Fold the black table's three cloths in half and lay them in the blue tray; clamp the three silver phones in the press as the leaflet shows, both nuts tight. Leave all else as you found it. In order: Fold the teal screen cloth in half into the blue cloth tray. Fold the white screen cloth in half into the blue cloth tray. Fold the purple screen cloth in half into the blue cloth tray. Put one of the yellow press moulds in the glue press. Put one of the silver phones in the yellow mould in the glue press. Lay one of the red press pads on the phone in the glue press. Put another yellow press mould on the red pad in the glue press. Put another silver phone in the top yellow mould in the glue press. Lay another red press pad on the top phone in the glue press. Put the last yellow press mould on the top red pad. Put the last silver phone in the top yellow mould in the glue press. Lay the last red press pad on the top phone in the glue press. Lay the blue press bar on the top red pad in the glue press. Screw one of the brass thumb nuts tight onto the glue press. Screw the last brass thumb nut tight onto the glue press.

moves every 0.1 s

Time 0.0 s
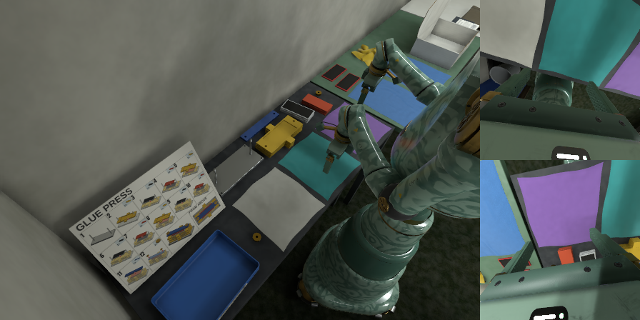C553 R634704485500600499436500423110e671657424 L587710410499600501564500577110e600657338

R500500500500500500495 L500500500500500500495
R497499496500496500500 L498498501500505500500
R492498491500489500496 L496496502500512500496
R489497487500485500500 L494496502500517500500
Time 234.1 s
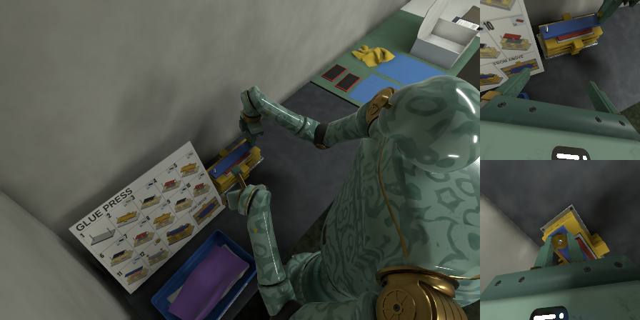C553 R514722443500600500529500404027e578695426 L503702373485578561597499525110e531695280

R501501501500551500500
R501501501500551500500
R501501500500552501500
R501501500500552501500
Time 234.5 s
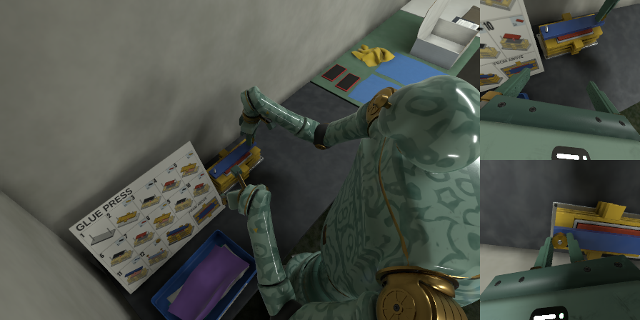C553 R514722443500600500451500413027e578695426 L503702373485578561597499525110e531695280

R501501500500548500500
R501501500500530500500
hold
hold
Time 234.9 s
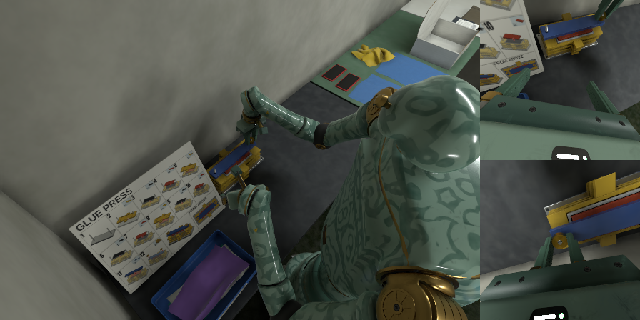C553 R514722443500600500423500436027e578695426 L503702373485578561597499525110e531695280

hold
R501499500
R501497500
hold
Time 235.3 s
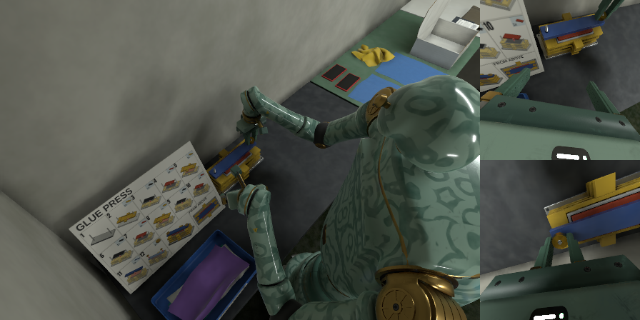C553 R514722443500600500423500436027e578695427 L503702374485578561597499525110e531695280

hold
R501497500500500500517
hold
R500498499
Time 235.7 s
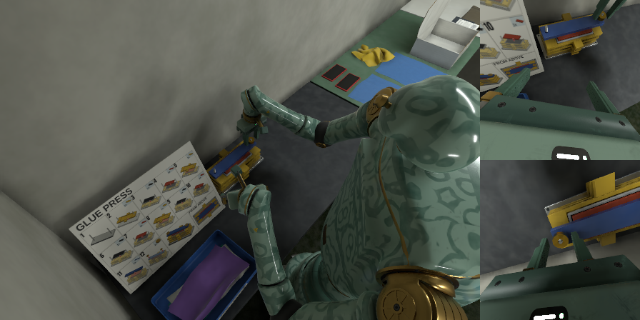C553 R514721443500600501423500436044e578694427 L503701374485578561597500525110e531695280

hold
R500500500500496500500
R500499500500477500500e504496508
R501499500500458500500
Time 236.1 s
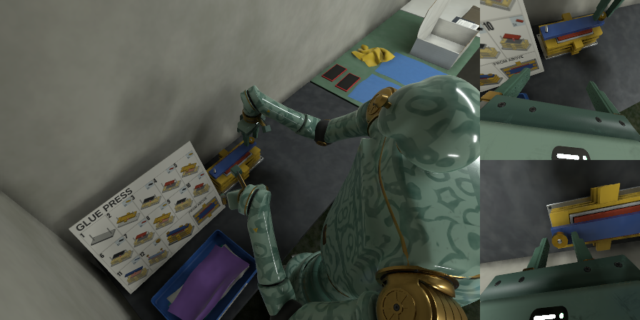C553 R514721443500600501441501419044e579694429 L503701374485578561597499525110e531695280

R501500500500450500500
R500500499500449500500e506493515
R500500499500449500500
R501499500500449500500
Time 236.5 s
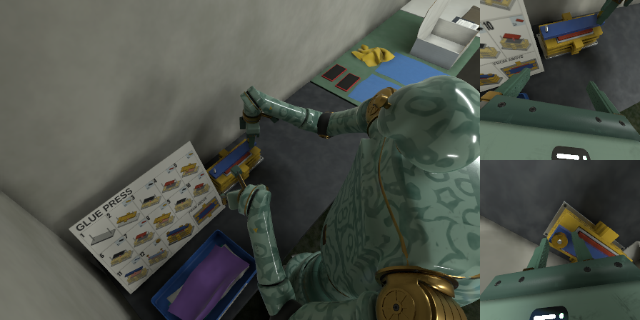C553 R514721443500600500516500401044e581690435 L503702374485578561597499525110e530695280

R501499500500449500500e502496505
R500499500500449500500e500499500
R500500500500450500500e499500499
R501500500500450500500e500500500
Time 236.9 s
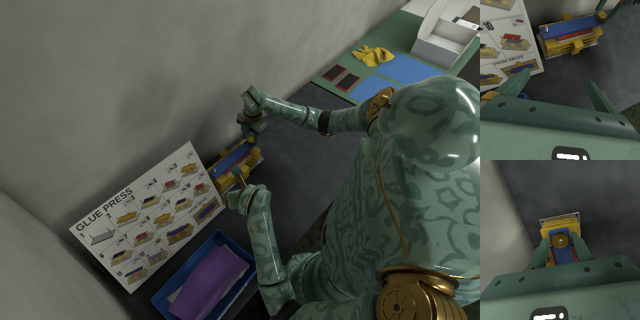C553 R514721443500600500581500441044e582689436 L503702374485578561597499525110e531695280

R501500500500449500500e500500500
R500499500501449500500e500499501
R500499500501449500500e499500500
R500499500500449500500e499501499
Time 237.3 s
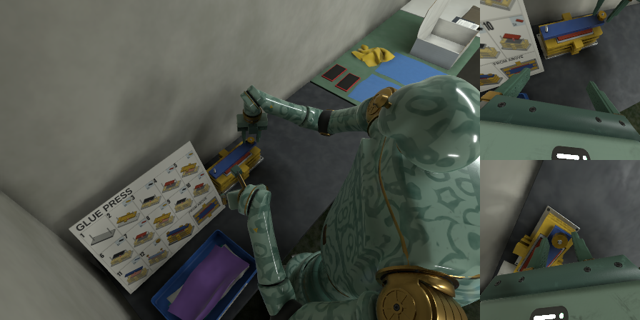C553 R514721443500600500599500516044e582689437 L503702374485578561597499525110e531695280

R500500500500449500500e500500500
R501500500501449500500e500500500
R501499500501449500500e500500500
R500499500500449500500e500500501
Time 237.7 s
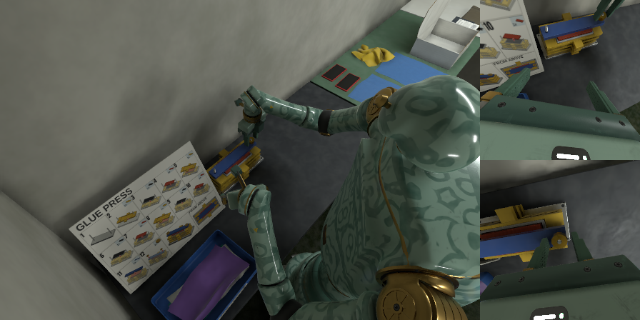C553 R514721443500600500558500582044e582689437 L503702374485578561597499525110e531695280

R500499500500449500500e500500500
R500500500500449500500e500500499
R500500500500449500500e500500500
R501500499500449500500e500501499
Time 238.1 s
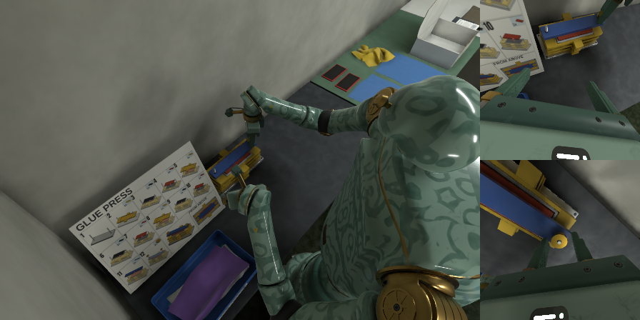C553 R514721443500600500483500598044e582689437 L503702374485578561597499525110e531695280

R500499500500449500500e500500500
R500499500501449500500e500499501
R501500500501449500500e500500501
R501500500500448500500e500500500
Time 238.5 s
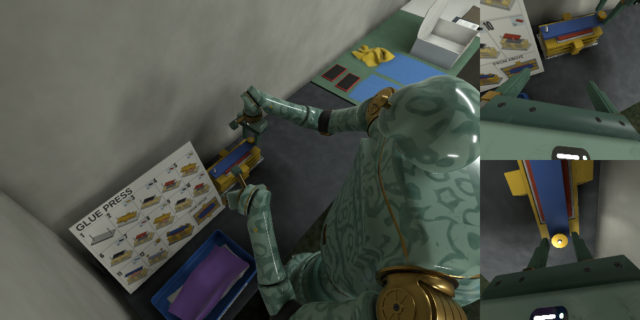C553 R514721443500600500418500557044e582689437 L503702374485578561597499525110e531695280

R500499500500449500500e500499501
R500499499500449500500
R500500499500449499500e502493509
R500500500500452499500
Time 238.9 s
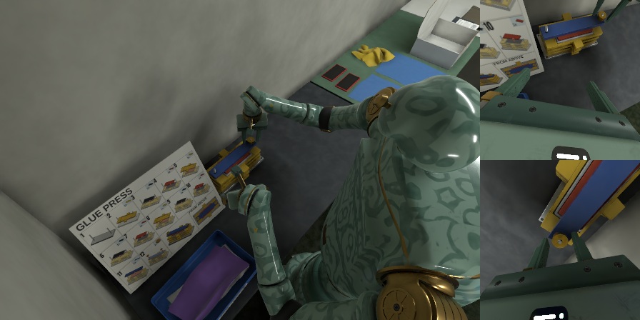C553 R514721443500600500402500482044e583687439 L503702374485578561597499525110e531695280

R500499500500471500500
R501499500
R501500500500499500500
hold
hold
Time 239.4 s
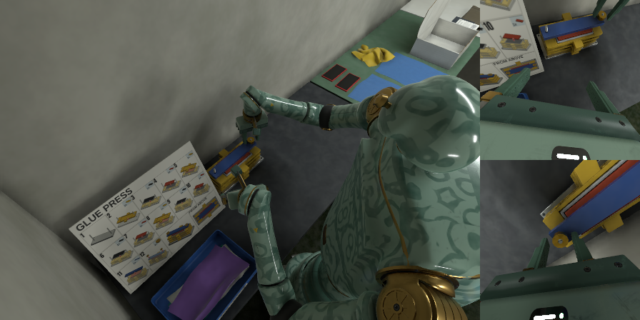C553 R514721443500600500406500465044e583686440 L503702374485578561597499525110e531695280

R500499499500500500472
hold
hold
hold
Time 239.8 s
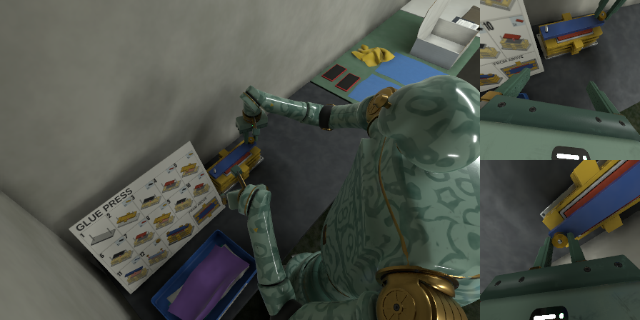C553 R514721443500600500406500465029e583686440 L503702374485578561597499525110e531695280

R501500500500504500500
R501500500500522500500
R501500500500541500500
R501500500500550501500
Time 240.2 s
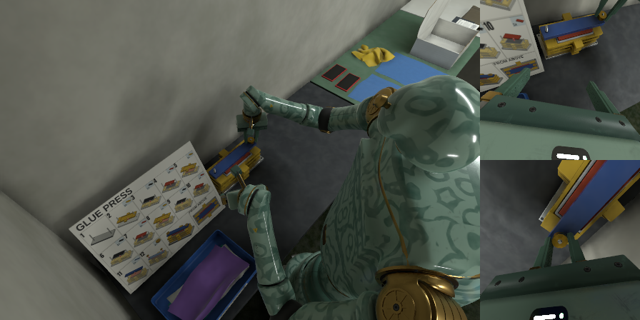C553 R514721443501600500400501497029e582688438 L503702374485578561597499525110e531695280

R500500500500551501500
R500500500500551501500
R500500500500551501500
R500500500500551501500
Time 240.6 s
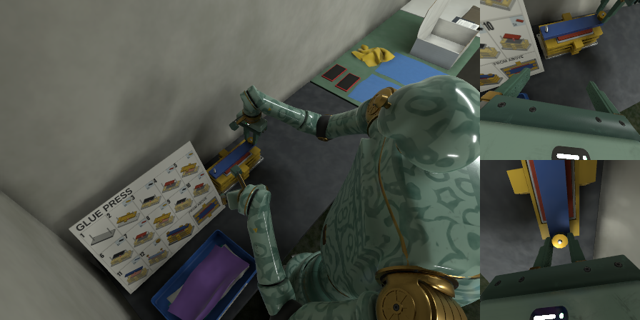C553 R514721443501600500428501569029e580692432 L503702374485578561597499525110e531695280

R500500501500551501500
R500500501500551501500
R500500501500551501500
R500500501500550501500
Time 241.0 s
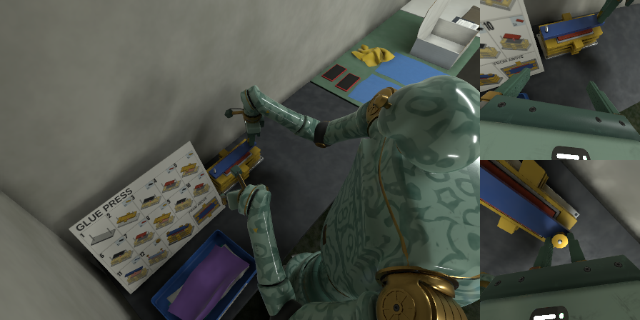C553 R514721443500600499498501600029e578695427 L503702373485578561597499525110e531695280

R501500501500550500500
R501500501500551500500
R501500501500551500500
R500500501500551500500
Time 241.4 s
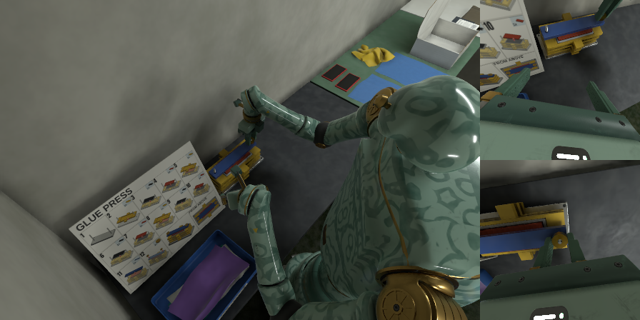C553 R514721443500600500569500572029e578695427 L503702373485578561597499525110e531695280

R500500501500551500500
R501500501500551500500
R501500501500551500500
R501500501500550500500
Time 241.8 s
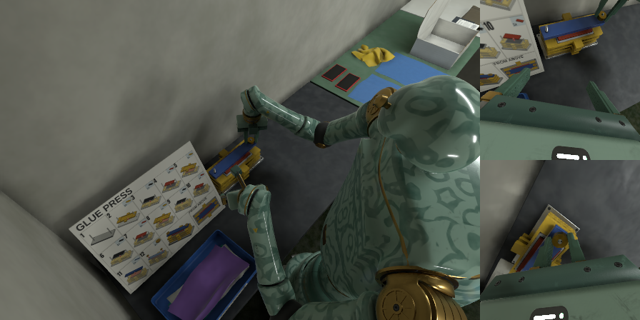C553 R514721443500600500600500502029e578695427 L503702373485578561597499525110e531695280

R501500501500550500500
R501500501500551500500
R501500501500551501500
R501500500500550501500
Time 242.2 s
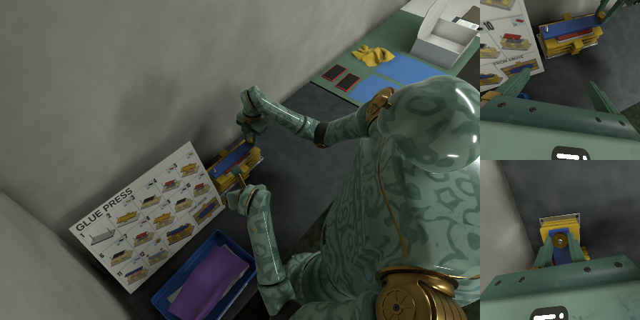C553 R514722443500600500572500431029e578695427 L503702373485578561597499525110e531695280

R501500500500550500500
R501500500500551500500
R501500500500551500500
R501500500500551500500
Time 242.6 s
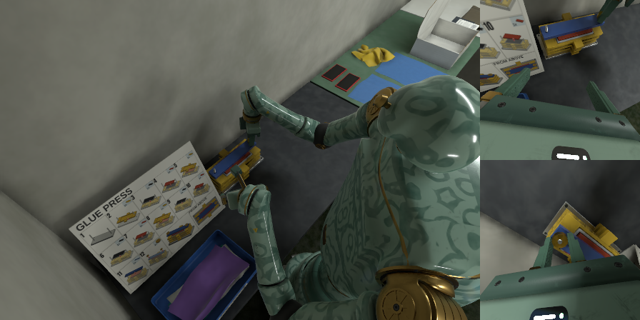C553 R514722443500600500502500400029e578695426 L503702374485578561597499525110e531695280

R501500500500550500500
R501500500500550500500
R501500500500551500500
R500500500500551500500
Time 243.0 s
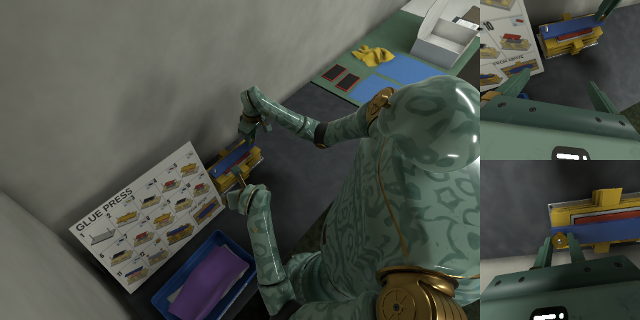C553 R514722443500600500431500428029e578695427 L503702374485578561597499525110e531695280

R500500500500547500500
R500500500500529501500
R500500500500510501500
hold
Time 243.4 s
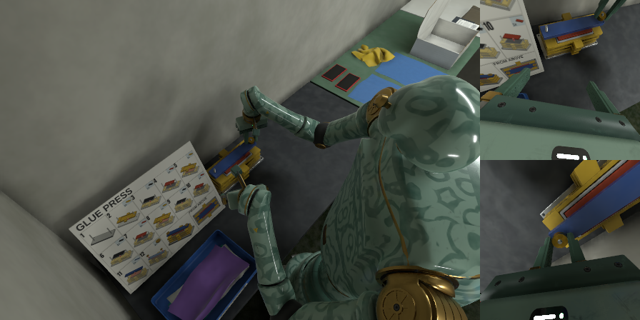C553 R514722443500600500406500466029e578695427 L503702374485578561597499525110e531695280

hold
R500500500500500500522
hold
hold
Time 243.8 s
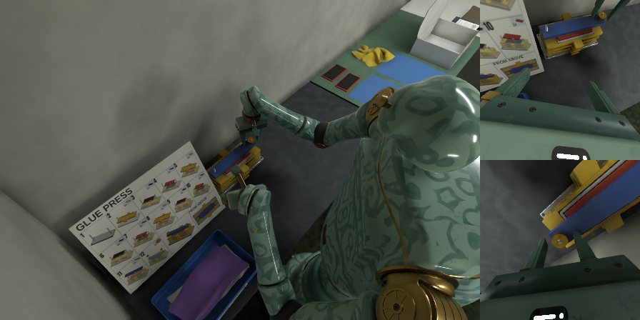C553 R514722443501600500406501466051e578695427 L503702374485578561597499525110e531695280

hold
R501498499500498501500
R501494499500492500500
R500489500500486500500
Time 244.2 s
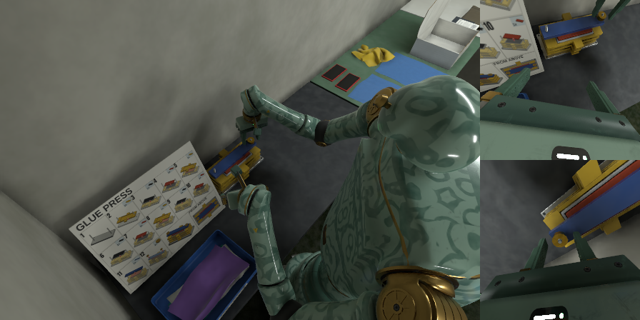C553 R514720443500600501409501458051e579694428 L503702374485578561597499525110e531695280

R500487500500483500500
R501488500499483500500
R501492500499489500500
hold
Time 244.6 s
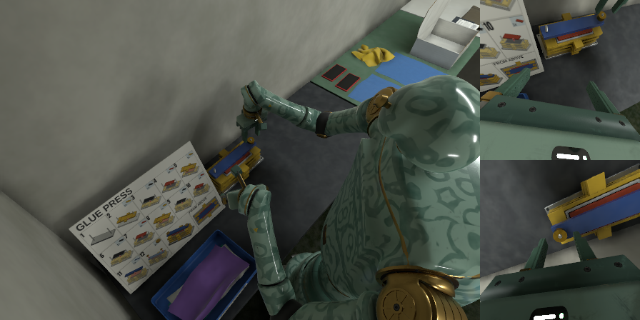C553 R514716443500600500419500441051e580690435 L503702374485578561597499525110e531695280

hold
hold
R500498494500482500500 L500498493
R500498487501464500500e503494509 L499497486
R500498484501458500500 L498497481
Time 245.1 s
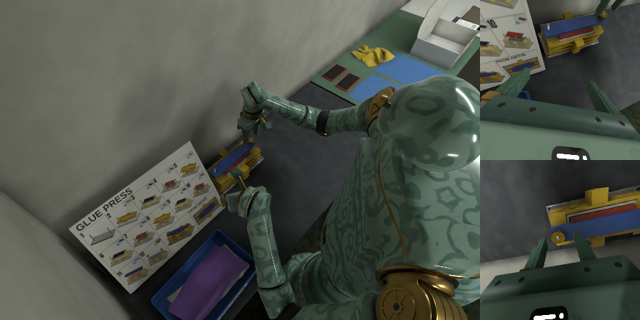C553 R514716440500600501438500421051e580689437 L502701371485578561597500525110e530695278

R500498483500458500500 L497496478
R500499482499458500500 L497496476
R501499481500458500500 L496496474500501500500
R501500480500459500500 L496496472e501499477
